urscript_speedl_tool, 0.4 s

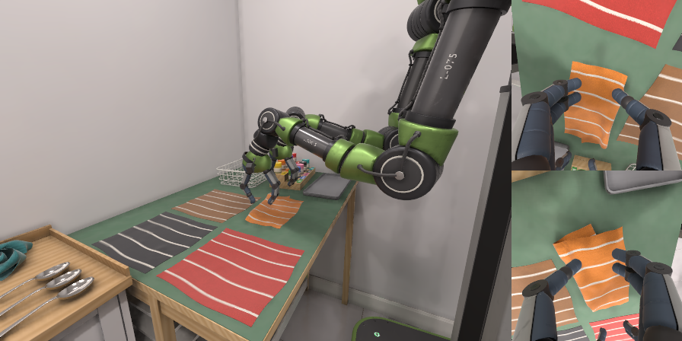R 96 264 864, 10 99 -5, 81 -11 -57, 44, tips 0 -31 145, 12 30 147, -12 30 146. L 8 265 692, 10 99 -5, -93 11 34, 44, tips 0 31 145, 12 -30 147, -12 -30 147. Base. Camera 1127, -1 25 97, 100 4 0

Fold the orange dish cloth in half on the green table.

speedl(in_tool([0.001, 0.006, -0.001, 0.02, 0.00, 0.00]), a=5) # right
rq_move(166) # right
set_thumb([0.000, 0.000, 0.000]) # right
set_index([0.000, 0.000, 0.000]) # right
set_middle([0.000, 0.000, 0.000]) # right
speedl(in_tool([0.001, -0.004, -0.001, -0.02, 0.00, 0.00]), a=5) # left
rq_move(165) # left
set_thumb([0.000, 0.000, 0.000]) # left
set_index([0.000, 0.000, 0.000]) # left
set_middle([0.000, 0.000, 0.000]) # left
set_base([0.000, 0.000, 0.000])
